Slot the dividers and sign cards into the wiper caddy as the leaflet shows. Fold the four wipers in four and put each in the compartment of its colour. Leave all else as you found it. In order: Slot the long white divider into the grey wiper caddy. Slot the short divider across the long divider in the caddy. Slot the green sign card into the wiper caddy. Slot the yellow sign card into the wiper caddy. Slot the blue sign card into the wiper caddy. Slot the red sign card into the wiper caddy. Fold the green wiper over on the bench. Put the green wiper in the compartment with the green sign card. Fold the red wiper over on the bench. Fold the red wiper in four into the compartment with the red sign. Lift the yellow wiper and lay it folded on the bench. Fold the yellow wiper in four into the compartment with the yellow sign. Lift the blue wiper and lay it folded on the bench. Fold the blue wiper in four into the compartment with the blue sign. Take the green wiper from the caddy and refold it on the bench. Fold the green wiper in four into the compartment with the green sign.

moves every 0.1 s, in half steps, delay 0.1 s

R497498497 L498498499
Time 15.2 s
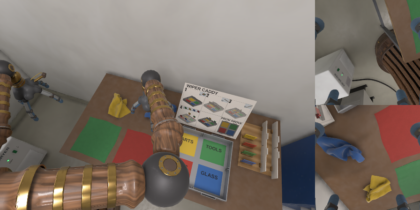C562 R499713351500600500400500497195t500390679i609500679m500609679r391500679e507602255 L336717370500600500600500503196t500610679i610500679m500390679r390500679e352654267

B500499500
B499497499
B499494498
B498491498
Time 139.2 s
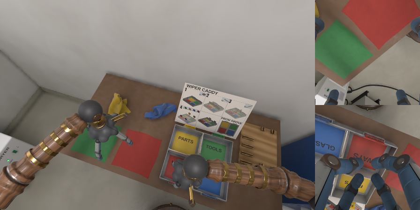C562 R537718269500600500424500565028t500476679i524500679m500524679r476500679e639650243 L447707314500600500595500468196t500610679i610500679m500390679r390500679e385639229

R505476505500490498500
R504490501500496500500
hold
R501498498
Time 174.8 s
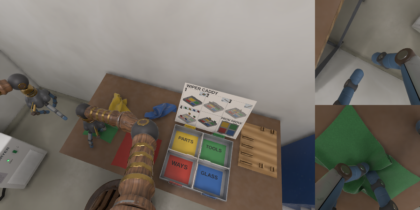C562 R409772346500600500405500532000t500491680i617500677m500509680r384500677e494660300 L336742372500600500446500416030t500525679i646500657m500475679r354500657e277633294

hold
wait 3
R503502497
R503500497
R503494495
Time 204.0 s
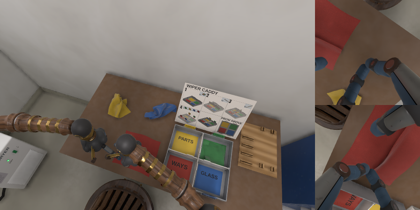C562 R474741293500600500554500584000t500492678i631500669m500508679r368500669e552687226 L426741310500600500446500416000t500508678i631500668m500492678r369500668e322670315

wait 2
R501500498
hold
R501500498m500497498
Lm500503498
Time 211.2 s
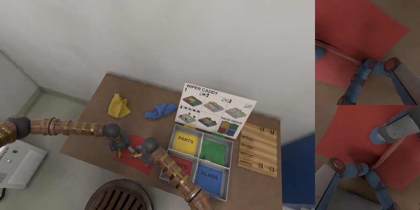C562 R497773300500600500553500585000t500489674i616500677m501508672r375500673e558684218 L450772318500600500446500416000t500506677i637500665m500495678r364500665e348682316

R498498499 L498504499i492500505r508500505
R498496499 L498502499i492500505r508500505
R498492500t500520486 L496498499i492500505r508500505
R498488500 L496492499i492500505r509500505
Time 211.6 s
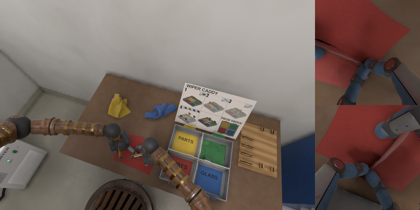C562 R497773300500600500553500585000t500489674i616500677m501507672r375500674e559683218 L450772318500600500446500416000t500506678i627500671m500494678r373500671e348682316

R498484499 L498486499i491500504r509500504
R498480499t500515490i498500500m499479485r496500497 L500480498i494500503r507500503
R500480498t500510494i495500502m499486491r497500498 L500480498i495500502
R500480498t500505497m499493496 L498480499
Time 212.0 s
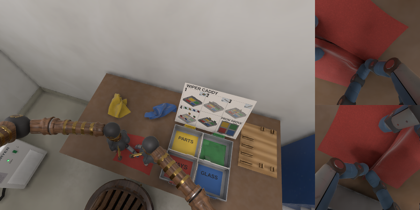C562 R497769300500600500553500585000t500489675i614500678m501508672r377500675e559683218 L450769318500600500446500416000t500506678i618500676m500494678r383500676e347681316

R500482498t500506497i499500500r495500497 L498480499
R498482499i502500499m499492495r494500496 L498482499
R498486499t500507496i503500499 L500488498
R500492498i503500499 L500492498
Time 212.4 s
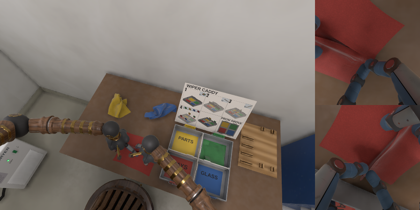C562 R497765300500600500553500585000t500489675i613500678m501508673r376500674e560682218 L450765318500600500446500416000t500506678i616500677m500494678r384500677e346680317

R500496498r495500497 Lt500476482i495500502m500535470r504500502
Lt500482486i491500504m500527478r509500504
L498498499t500488491i491500503m500519486r509500503
Lt500494495i491500503m500510492r509500503
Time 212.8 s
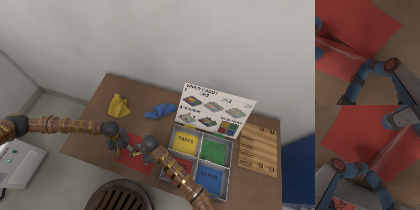C562 R497764300500600500553500585000t500489675i615500677m501508673r373500672e560682218 L450764318500600500446500416000t500507677i610500679m500494677r389500679e346680317

Lt500501499i492500502m500500498r508500502
Lt500501500i507500498m500499500r493500498
Lt500501500i517500494r483500494
Li521500491r480500491
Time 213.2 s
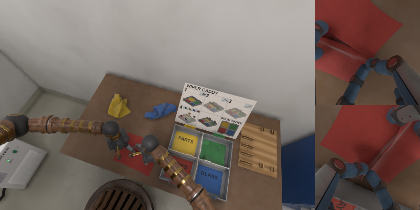C562 R497764300500600500553500585000t500489675i615500677m501508673r372500671e560682218 L450764318500600500446500416000t500509677i608500680m500492677r392500680e346680317

Lt500504501i534500479m500496501r466500479
Lt500501501m500499501
hold
hold
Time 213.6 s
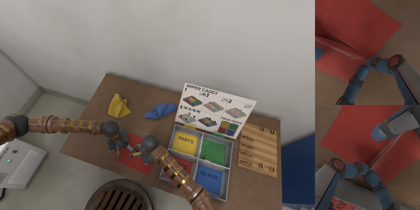C562 R497764300500600500553500585000t500489675i615500677m501508673r372500671e560682218 L450764318500600500446500416003t500512678i643500660m500490679r357500660e346680317

Lt500498500m500503500
Lt500497500
hold
Lt500496497m500508495
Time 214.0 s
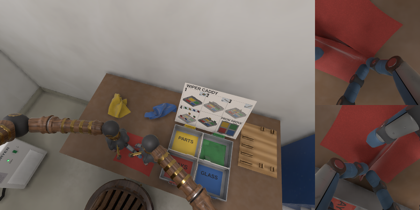C562 R497764300500600500553500585000t500489675i615500677m501508673r372500671e560682218 L450764318500600500446500416000t500509679i645500658m500491679r355500658e346680317

Lt500485490i497500503m500525483r503500503
Lt500477483i492500506m500535472r507500506
Lt500484489i491500508m500526481r510500508
Lt500490493i492500506m500516489r508500507
Lt500497497i492500506m500507495r508500506
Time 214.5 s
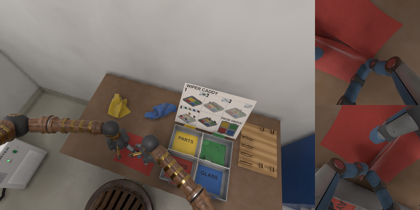C562 R497764300500600500553500585000t500489675i615500677m501508673r372500671e560682218 L450764318500600500446500416000t500508677i638500665m500494677r362500665e346680317

Lt500502500i492500506m500500499r508500506
Li492500505r504500503
Li498500501m500500499r497500498
Li504500497m500501499r494500496
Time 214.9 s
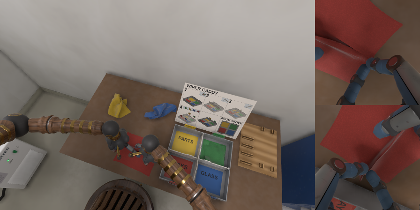C562 R497764300500600500553500585000t500489675i615500677m501508673r372500671e560682218 L450764318500600500446500416000t500510678i628500672m500493677r370500671e346680317

Lt500492495i503500498m500513492r494500495
Lt500481487i500500499m500527480r496500497
Lt500479484i495500503m500531475r502500501
Lt500486490i492500505m500522484r507500504
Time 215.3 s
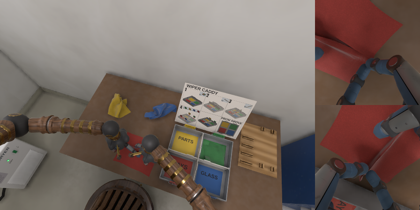C562 R497764300500600500553500585000t500489675i615500677m501508673r372500671e560682218 L450764318500600500446500416000t500508676i630500670m500495676r367500668e346680317

Lt500492495i492500505m500513491r510500506
Lt500499499i491500505m500504497r507500504
Lt500503501i492500504m500497501r497500498
Li499500500m500497501r488500493
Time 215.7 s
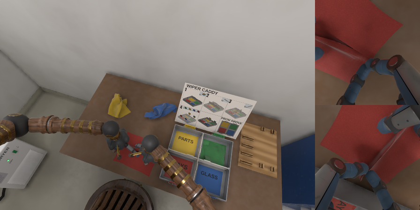C562 R497764300500600500553500585000t500489675i615500677m501508673r372500671e560682218 L450764318500600500446500416000t500510676i620500676m500494676r383500678e346680317

Lt500502500i504500497r484500490
Lt500495497i510500494m500507496r485500490
Lt500484490i509500495m500523484r490500493
Lt500475483i503500499m500535471r495500496
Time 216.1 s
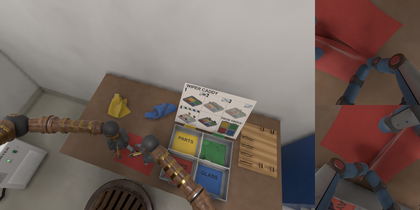C562 R497764300500600500553500585000t500489675i615500677m501508673r372500671e560682218 L450764318500600500446500416000t500510676i624500673m500494676r370500670e346680317

Lt500481487i491500504m500527478r503500502
Rm499491495 Lt500488492i491500505m500519486r508500505
Lt500494496i491500504m500511493r508500505
Lt500501499i491500504m500502498r506500503
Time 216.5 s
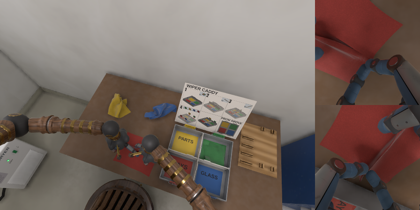C562 R497764300500600500553500585000t500489675i615500677m501508673r372500671e560682218 L450764318500600500446500416000t500508675i619500675m500495675r376500674e346680317

Lt500504501i492500504m500496501r497500498
Li503500499r489500493
Lt500502501i511500495r484500490
Lt500490494i515500492m500514491r484500490
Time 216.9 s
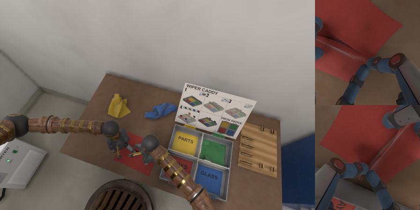C562 R497764300500600500553500585000t500489675i615500677m501508673r372500671e560682218 L450764318500600500446500416001t500512676i615500678m500492676r378500675e346680317

Lt500479486i509500495m500530478r489500493
Lt500475483i501500500m500534472r496500497
Rt500507496 Lt500482488i491500504m500526480r506500504
Lt500488492i491500504m500518487r510500506
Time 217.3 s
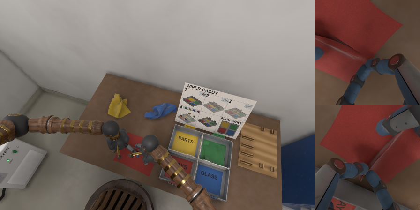C562 R497764300500600500553500585000t500489675i615500677m501508673r372500671e560682218 L450764318500600500446500416000t500508675i625500673m500495674r368500669e346680317

Lt500495496i491500504m500510493r509500505
Lt500501499i491500504m500501499r506500503
Lt500504502m500495503r495500497
Lt500504501i504500499r486500492
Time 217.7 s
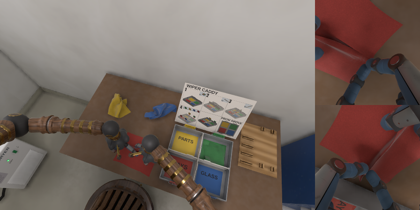C562 R497764300500600500553500585000t500489675i615500677m501508674r372500671e560682218 L450764318500600500446500416000t500511675i613500678m500494675r385500679e346680317

Lt500502501i512500495m500496502r482500489
Lt500490495i515500492m500514491r484500490
Lt500478486i509500495m500530477r491500494
Lt500475483i501500499m500534471r498500498
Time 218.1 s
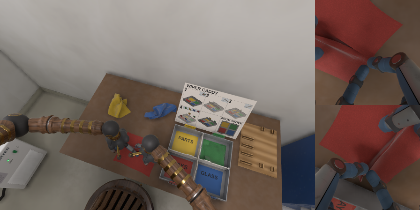C562 R497764300500600500553500585000t500489675i615500677m501508674r372500671e560682218 L450764318500600500446500416000t500510675i624500673m500495675r368500669e346680317

Lt500482488i491500504m500526480r506500504
Lt500489492i491500504m500518487r510500507
Lt500495496i491500504m500509493r508500505
Lt500501500i491500504m500501499r506500503
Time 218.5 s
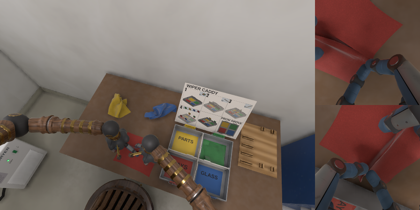C562 R497764300500600500553500585000t500489675i615500677m501508674r372500671e560682218 L450764318500600500446500416000t500509675i617500676m500495674r375500674e346680317

Rm499490494 Lt500505502i493500503m500495503r499500499
Li504500499r493500495
Li512500495
Lt500490495i516500493m500514491r494500496
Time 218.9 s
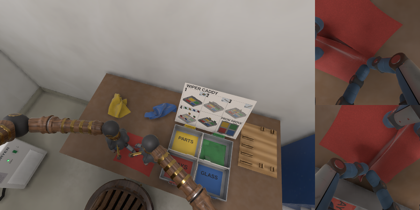C562 R497764300500600500553500585000t500489675i615500677m501508674r372500671e560682218 L450764318500600500446500416003t500513677i614500678m500491677r375500673e346680317

Lt500478486i510500495m500530477r499500499
Lt500475482i500500499m500534470r503500502
Lt500482488i493500504m500525480r508500505
Lt500489492i491500504m500517487r509500505
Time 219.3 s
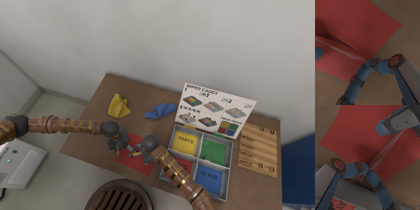C562 R497764300500600500553500585000t500489675i615500677m501508674r372500671e560682218 L450764318500600500446500416000t500508675i624500673m500496674r373500672e346680317

Lt500495497i491500504m500509494r509500505
Lt500501500i491500504m500500499r509500504
Lt500505502i492500503m500495503r505500502
Li504500498m500495502r497500498
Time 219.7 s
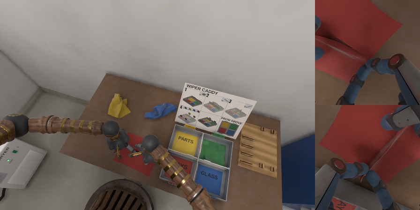C562 R497764300500600500553500585000t500489675i615500677m501508674r372500671e560682218 L450764318500600500446500416000t500510675i613500678m500494675r385500678e346680317

Li512500495r491500495
Lt500491495i516500492m500512492r488500493
Lt500479487i510500495m500529479r492500495
Lt500474482i501500499m500536471r499500500
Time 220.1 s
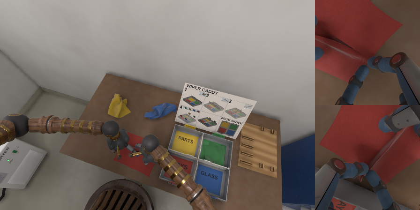C562 R497764300500600500553500585000t500489675i615500677m501508674r372500671e560682218 L450764318500600500446500416000t500510675i624500673m500495674r376500673e346680317

Lt500481488i491500504m500527480r509500504
Lt500487492i491500504m500518487r509500504
Lt500493496i491500504m500510493r509500504
Lt500500499i491500504m500501499r509500504
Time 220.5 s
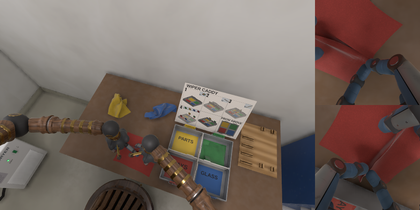C562 R497764300500600500553500585000t500489675i615500677m501508674r372500671e560682218 L450764318500600500446500416000t500509675i618500676m500495674r382500676e346680317

Lt500504501i492500503m500495502
Lt500504501i503500499m500495502r497500499
Rt500507496 Li512500495r488500495
Lt500489494i516500493m500515491r484500493
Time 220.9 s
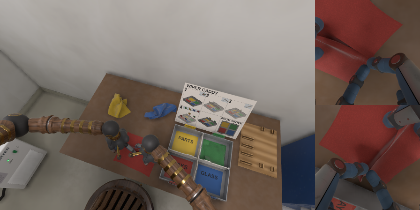C562 R497764300500600500553500585000t500489675i615500677m501508674r372500671e560682218 L450764318500600500446500416003t500513676i614500678m500491676r386500678e346680317

Lt500477486i509500495m500531477r491500495
Lt500475483i500500499m500534472r500500499
Lt500483488i491500504m500525480r509500504
Lt500489493m500517488r509500504
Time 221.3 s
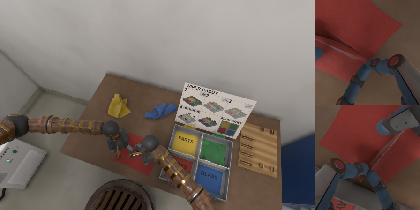C562 R497764300500600500553500585000t500489675i615500677m501508674r372500671e560682218 L450764318500600500446500416000t500508675i623500673m500495674r377500673e346680317

Lt500496496i491500504m500509494r509500504
Lt500502500i491500504m500499500r509500504
Lt500505502m500495503r506500503
Li505500498r495500498
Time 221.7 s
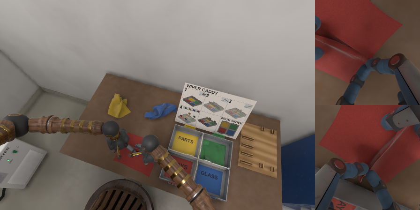C562 R497764300500600500553500585000t500489675i615500677m501508674r372500671e560682218 L450764318500600500446500416000t500511675i612500678m500494674r388500678e346680317

Lt500498499i514500494m500503498r486500494
Lt500484491i515500493m500521485r485500493
Lt500474482i507500497m500535471r493500497
Lt500482487i495500502m500529476r505500502
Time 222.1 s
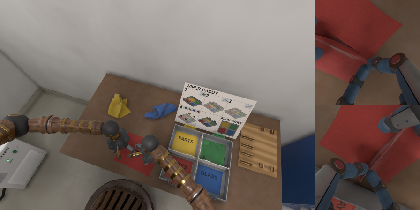C562 R497764300500600500553500585000t500489675i615500677m501509674r372500671e560682218 L450764318500600500446500416000t500509675i624500673m500495674r376500673e346680317

Rt500505497i505500498m499493496r497500498 Lt500485488i497500502m500523481r503500502
Rt500497500i516500492m499503500r491500493 Lt500501496i509500494m500502494r491500494
Rt500489503i524500486m499513504r492500494 L500500500t500518503i520500488m500479504r484500490
Rt500487504i521500486m499516505r486500488 Lt500523505i522500484m500472507r484500489
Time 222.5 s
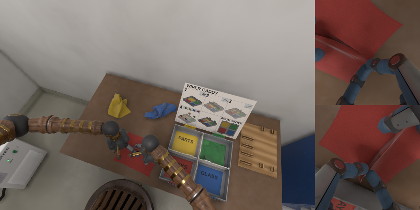C562 R497764300500600500553500585002t500488675i625500673m500509674r368500669e560682218 L450764318500600500446500416000t500511673i627500671m500495672r373500671e347680317

Rt500490503i514500489r486500488 Lt500517505m500477508r486500490
Ri509500492 Lt500506502i505500496m500490503r490500492
Ri506500495r491500492 Lt500499501i505500496m500499501r493500494
Rr491500492 Lt500498500
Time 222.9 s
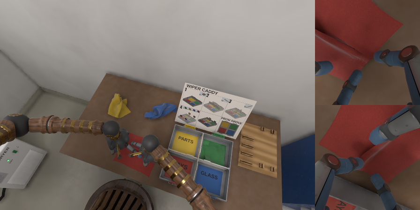C562 R497764300500600500553500585029t500476679i644500659m500524679r360500663e560682218 L450764318500600500446500416040t500530678i642500661m500471679r356500660e347680317

Rr495500496 Lt500497500m500502500
Rr495500496 Li502500498m500502500
Rr499500499 Lt500498500m500502500
hold
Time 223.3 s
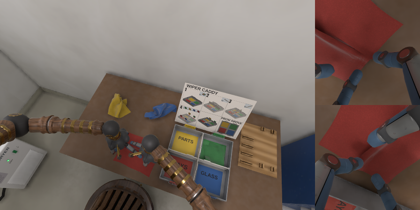C562 R497764300500600500553500585030t500475679i646500657m500525679r354500658e560682218 L450764318500600500446500416035t500527679i644500659m500473679r354500657e347680317

Rr499500499 Lt500499500m500501500
Lm500501500
Lt500499500
R500500498 L500500500m500501500
R500502498 L502502500t500499500
R498504499 L502502500
R498504499 L502502501
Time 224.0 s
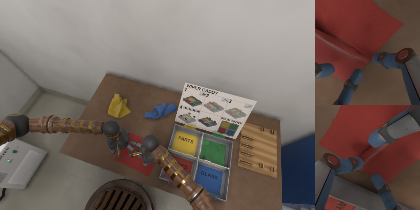C562 R497765300500600500553500585030t500475679i646500657m500525679r356500659e560682218 L451765319500600500446500416031t500525679i644500659m500474679r354500657e347681317

R498504499 L503502503m500501500
R500504498 L500502502
L500502500
R498500499 L500502500
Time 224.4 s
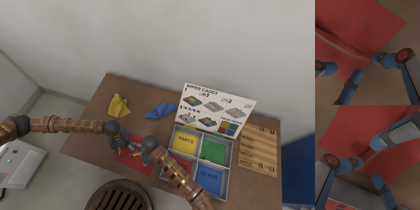C562 R497766300500600500553500585030t500475679i646500657m500525679r356500659e560682218 L451766319500600500446500416031t500525679i644500659m500475679r354500657e348681317

R498500499
hold
hold
R498500499 L500500498
R498502499 L500502498
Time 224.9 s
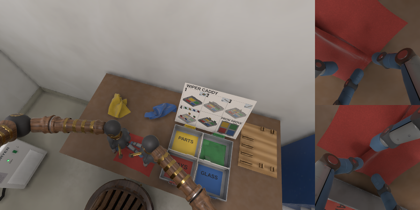C562 R497766300500600500553500585030t500475679i646500657m500525679r356500659e560682218 L451766320500600500446500416030t500525679i644500659m500475679r354500657e348681317

R500504498 L500506498
R500508498 L498508499
R498510499 L498510499
R498510499 L498512499
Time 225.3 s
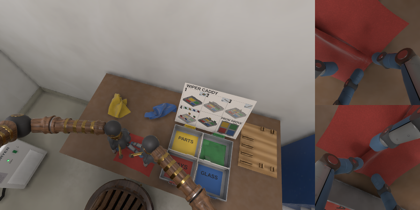C562 R497768300500600500553500585030t500475679i646500657m500525679r356500659e559683218 L452767320500600500446500416030t500525679i644500659m500475679r354500657e348681317

R498512499 L498512499e503498503
R500512498 L500510498
R500510498 L500510500500500498500
R500510498 L500512498
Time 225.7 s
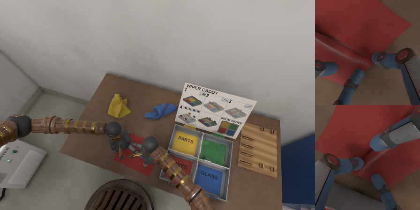C562 R497771300500600500553500585030t500475679i646500657m500525679r356500659e559683218 L452770319500600500446500416030t500525679i644500659m500475679r354500657e349681316

R498510499 L498512499
R498508499 L498510499
R498506499 L498506499
L498506499
